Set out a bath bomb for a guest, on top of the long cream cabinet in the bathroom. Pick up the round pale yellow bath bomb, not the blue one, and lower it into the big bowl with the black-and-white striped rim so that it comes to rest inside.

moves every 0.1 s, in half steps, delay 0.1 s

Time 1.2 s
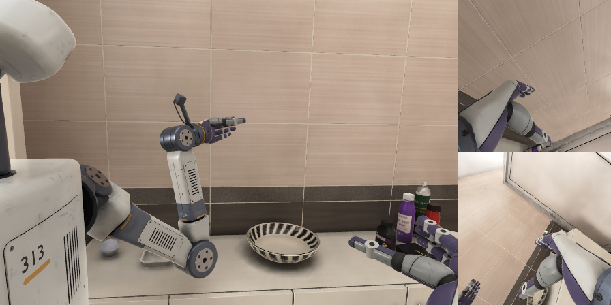C509 R557544340474486596596488524096t515488623i521606624m504606625r487607622l472604602e490606254 L506507463596483522522498402096t515512623i521394624m504394625r487393622l472396602e477598421

hold
L503486492502502501500
L504466482505504503500
L510440469509508508500
L513420456511514512500
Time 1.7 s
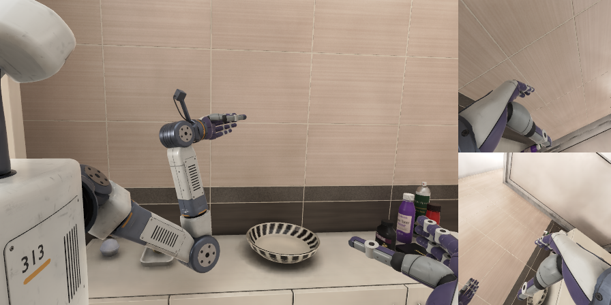C509 R557544340474486596596488524096t515488623i521606624m504606625r487607622l472604602e490606254 L507501460597484519519502402096t515512623i521394624m504394625r487393622l472396602e480592425

L515408450517518515500e537390551
L516402448520522517500e530380550
L516398448523524519500
L515398446523524519500
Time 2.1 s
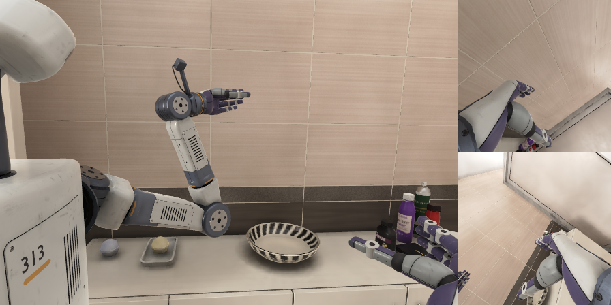C509 R557544340474486596596488524096t515488623i521606624m504606625r487607622l472604602e490606254 L510485450600493506507513401096t515512623i521394624m504394625r487393622l472396602e486575432

L515400446520522517500
L515406450517518515500
L513420456514514511500
L511440467509510508500
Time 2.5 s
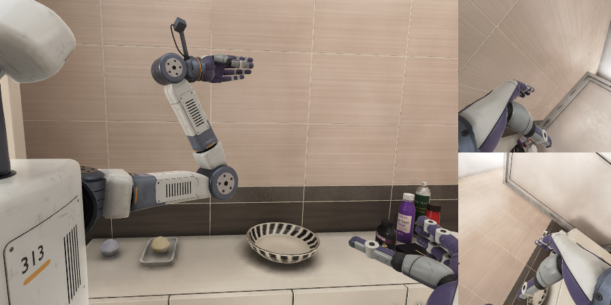C509 R557544340474486596596488524096t515488623i521606624m504606625r487607622l472604602e490606254 L513466439600505492491526404096t515512623i521394624m504394625r487393622l472396602e491549435

L507462481505506503500
L503482492
hold
hold
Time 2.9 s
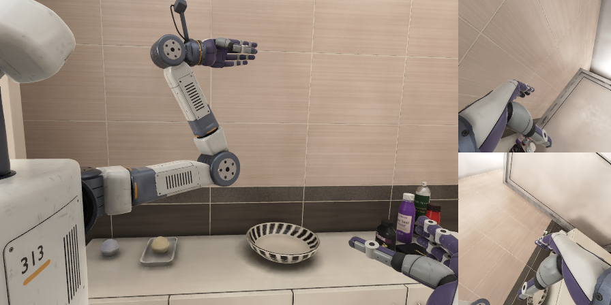C509 R557544340474486596596488524096t515488623i521606624m504606625r487607622l472604602e490606254 L514459435599508488487529405096t515512623i521394624m504394625r487393622l472396602e492539433

B500500501
B500500508
B500500521
B500500537
B500500551
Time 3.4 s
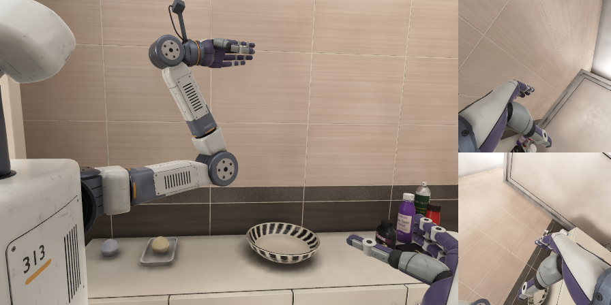C509 R556544345471486595595488528096t515488623i521606624m504606625r487607622l472604602e494606259 L510459439599508492490530405096t515512623i521394624m504394625r487393622l472396602e486539438

B500500561
B500500570
B500500575
B500500577
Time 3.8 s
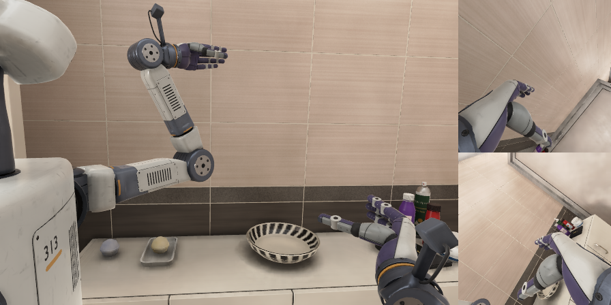C509 R551544367456486589590488542096t515488623i521606624m504606625r487607622l472604602e502606271 L491459453599508508505529405096t515512623i521394624m504394625r487393622l472396602e470539447

B500500577
L500500500 B500500573
B500500566
B500500556
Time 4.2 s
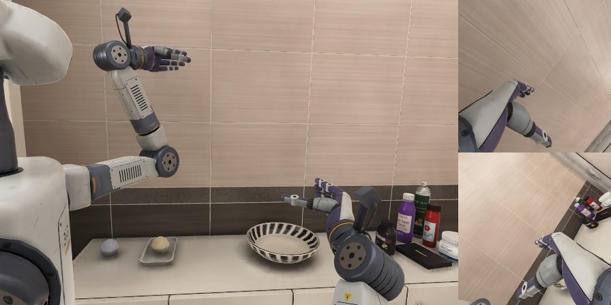C509 R537544400436486576577488563096t515488623i521606624m504606625r487607622l472604602e513606297 L458459469595508531528529409096t515512623i521394624m504394625r487393622l472396602e436539458

B500500545
B500500532
B500500517
hold
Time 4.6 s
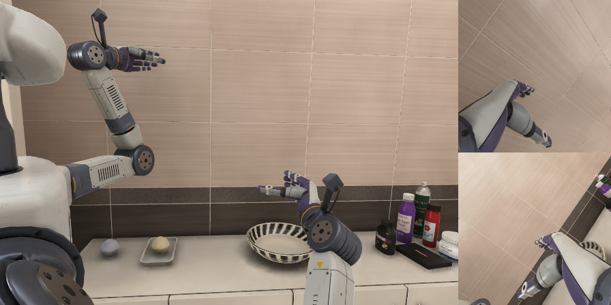C509 R527544415428486568569488571096t515488623i521606624m504606625r487607622l472604602e516606307 L441459473590507542539529413096t515512623i521394624m504394625r487393622l472396602e423539460

hold
hold
hold
hold
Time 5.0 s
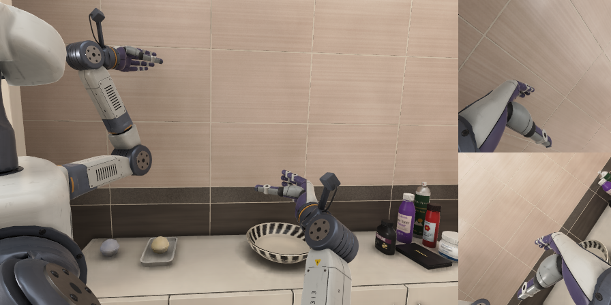C509 R528544415428486567569488571096t515488623i521606624m504606625r487607622l472604602e516606307 L441459473590508543539529413096t515512623i521394624m504394625r487393622l472396602e423539460

R481508512498500496500
R459518524496498491500
R436528538493498484500
R422534546490496478500
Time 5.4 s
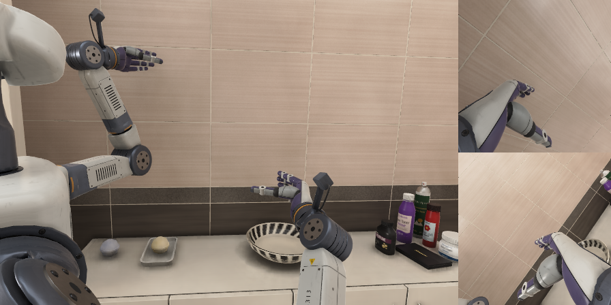C509 R522546418427490567568486572096t515488623i521606624m504606625r487607622l472604602e515606308 L441459473590508543539529413096t515512623i521394624m504394625r487393622l472396602e423539460

R412536551489496472500
R413538552488496467500e493496534
R416538551486496465500e495492539
R417536550484494464500e509478534
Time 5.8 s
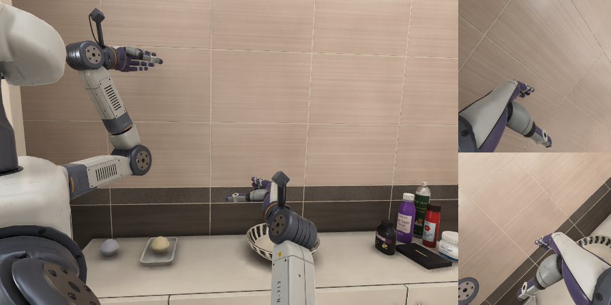C509 R505554428425511565562479575096t515488623i521606624m504606625r487607622l472604602e514606315 L441459473590507543539529413096t515512623i521394624m504394625r487393622l472396602e423539460

R421536547484494464500e525464528
R425536545486496463500e534454528
R425538545487496464500e533450535
R426538543486496465500e521452542
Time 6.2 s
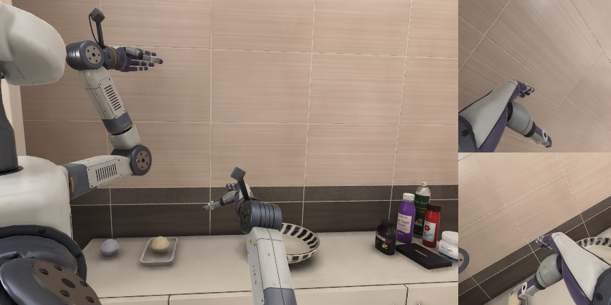C509 R491562437428533561555473579096t515488623i521606624m504606625r487607622l472604602e518600319 L441459473590507543539529413096t515512623i521394624m504394625r487393622l472396602e423539460

R425542545484494464500
R424544547484496464500
R420548549484496464500
R421552552486496465500
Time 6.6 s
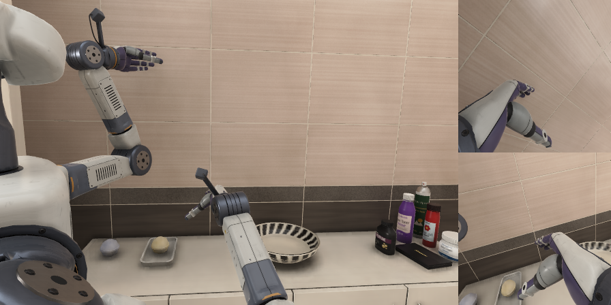C509 R476571446437555554545469584096t515488623i521606624m504606625r487607622l472604602e519592330 L441459473590508543539529413096t515512623i521394624m504394625r487393622l472396602e423539460

R421558552488494467500
R420562549489494469500e470466566
R428566544490496475500e485448559
R440564540492498479500e492440551
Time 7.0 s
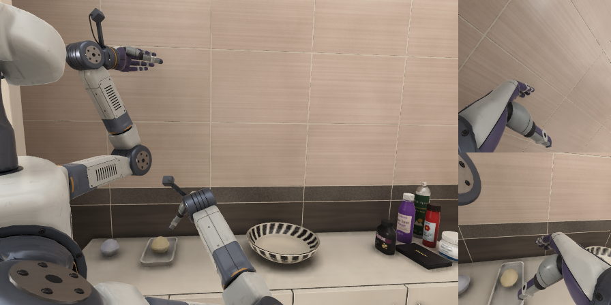C509 R459585457451575545533469589096t515488623i521606624m504606625r487607622l472604602e512584346 L441459473590507543539529413096t515512623i521394624m504394625r487393622l472396602e423539460

R457560532e489458536
R470552521e488480523
R483540513e493492512
R491526506e495496508
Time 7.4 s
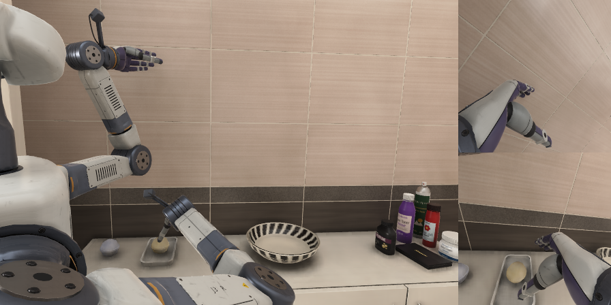C509 R451596463456579542530469590096t515488623i521606624m504606625r487607622l472604602e510579351 L440459473590507543539529413096t515512623i521394624m504394625r487393622l472396602e423539460

R495512504e498496503
R499504502
hold
hold
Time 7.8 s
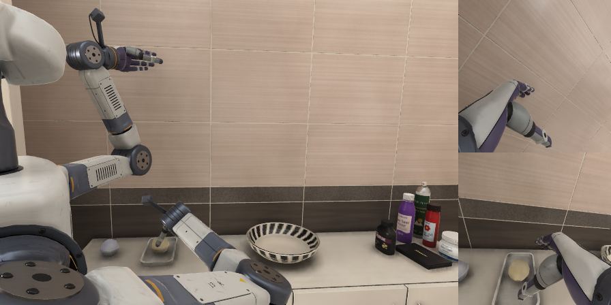C509 R450599464456579542530469590096t515488623i521606624m504606625r487607622l472604602e510578352 L441459473590508543539529413096t515512623i521394624m504394625r487393622l472396602e423539460

hold
R489512503t500511501i500489501m500488500r500488500l500491504e496496507
R478526510e489492514
R471538517t500507501i500494500m500490500r500490500l500493503
R472544523t500502500i500499500m500500499l500498501
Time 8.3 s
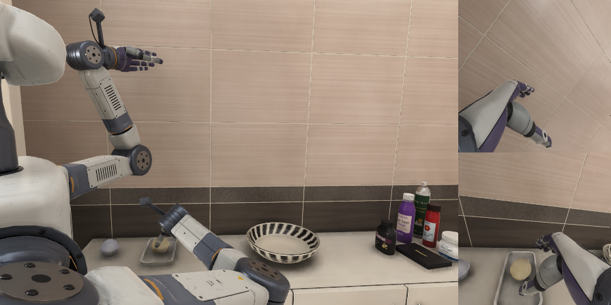C509 R448602465456579542530469590085t515497624i521596626m504597625r488597622l472597606e509577354 L441459473590508543539529413096t515512623i521394624m504394625r487393622l472396602e423539460

R473546521t500506501i500497501m500499500
R476540520t500503500i500497500m500499500
R482532517t500504500i500497500m500497500
R484524514i500498499m500495500r500496500l501491503
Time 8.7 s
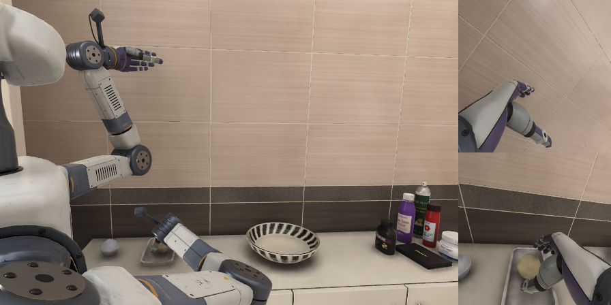C509 R442611469456579542530469590077t515502625i521593626m504594625r488594622l472595607e501581357 L441459473590508543539529413096t515512623i521394624m504394625r487393622l472396602e423539460

R490518508t500510500i500489500m500488500r500489500l501481503
R491512506t500510500i500488500m500488500r500489500
Rt500510500i500488500m500488500r500488500
Rt500509500i500494500r500490500
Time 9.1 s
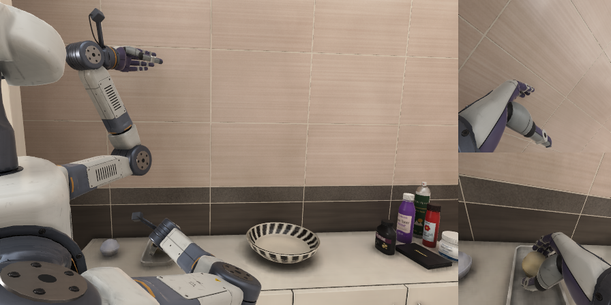C509 R440615471456579542530469590056t515511625i521582626m504582625r488583622l473577610e498582358 L441459473590508543539529413096t515512623i521394624m504394625r487393622l472396602e423539460

Rt500497500i500495500m500501500r500495500
Rt500500499i500499500m500499500r500496500
Rt500506499i500497499m500497499r500499500
R503492499t500513499i500495499m500496499r500498499
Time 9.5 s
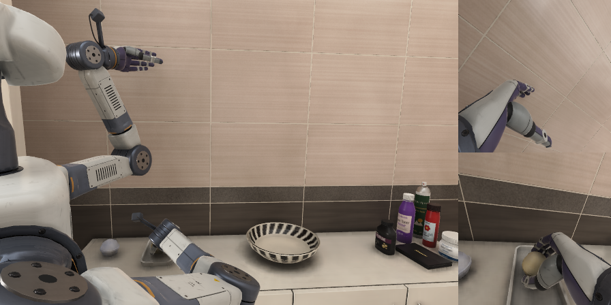C509 R440615471456579542530469590053t515511624i521577625m504581625r488576622l473576610e498582358 L441459473590508543539529413096t515512623i521394624m504394625r487393622l472396602e423539460

R504476500t500514499i500494499m500496499r500497499
R513454501t500515498i500492499m500494499l500497500
R528434501m500493499
R551426501500504500500
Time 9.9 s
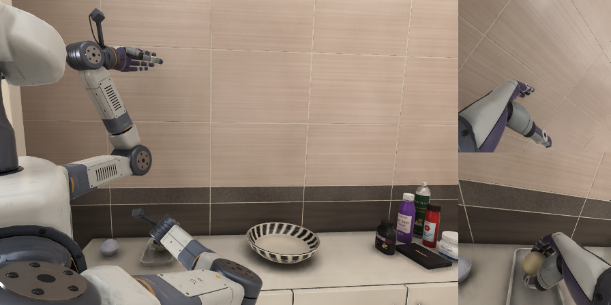C509 R441611471456579542530469590050t516513624i521576625m504580625r487576621l473576610e500580359 L441459473590508543539529413096t515512623i521394624m504394625r487393622l472396602e423539460

R571428499500508500500e552440492
R587438500500512500500e555436487
R599450500500518500500e549450481
R603460501500522500500
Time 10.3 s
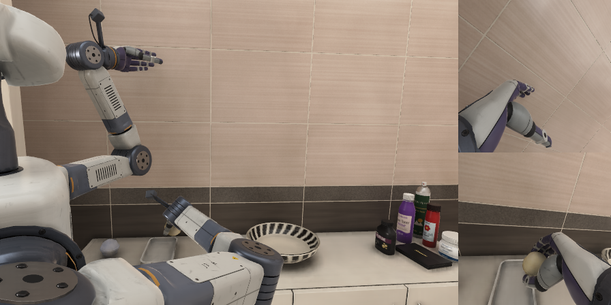C509 R454597471458579545535469588050t516513624i521575625m504579625r487576621l473574610e509569357 L441459473590507543539529413096t515512623i521394624m504394625r487393622l472396602e423539460

R605470502500524500500e538468477
R605476502500524500500e536462480
R609480502500526500500e530470481
R608486501500528500500
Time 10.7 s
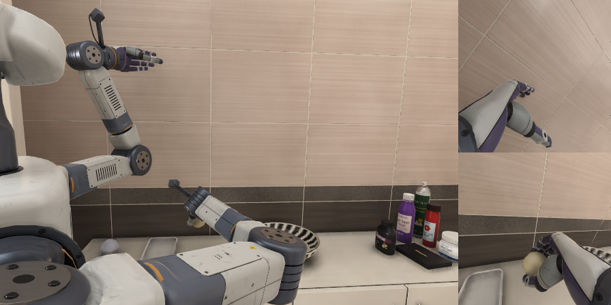C509 R476590472466579551549469582050t516513624i521575625m504579625r487576621l473574610e517561353 L441459473590507543539529413096t515512623i521394624m504394625r487393622l472396602e423539460

R610490500500530500500
R609496499500528500500
R610498500500528500500
R609504502501528498500
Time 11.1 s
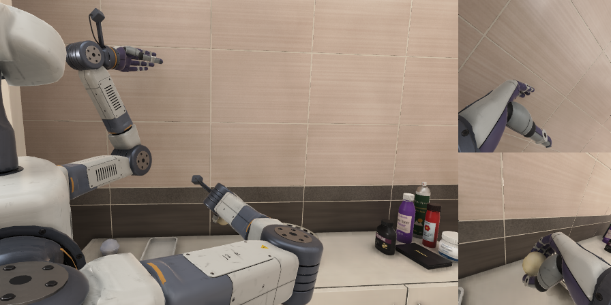C509 R498588472476579556564469571050t516513624i521575625m504579625r487576621l473574610e522560349 L441459473590507543539529413096t515512623i521394624m504394625r487393622l472396602e423539460

R608506501501526498500
R605512502500524500500
R609514502500522500500
R605520502500520500500
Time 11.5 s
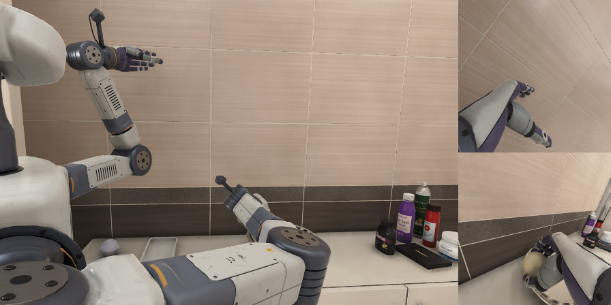C509 R523589472488579560576469556050t516513624i521575625m504579625r487576621l473574610e523560347 L441459473590508543539529413096t515512623i521394624m504394625r487393622l472396602e423539460

R599524500500516500500
R584524501501510498500
R567524502
R549520500
